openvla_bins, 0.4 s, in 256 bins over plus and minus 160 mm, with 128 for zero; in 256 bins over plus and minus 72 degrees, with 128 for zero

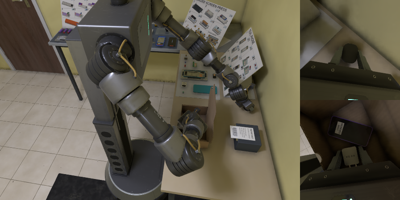R 220 168 1143, 21 35 91, 91 27 -32, 51. L 596 36 1239, 63 37 69, 32 68 -66, 43. Base. Camera 981, -5 -68 -73

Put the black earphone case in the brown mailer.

128 124 124 128 128 128 118 128 123 123 128 128 128 77 128 128 128
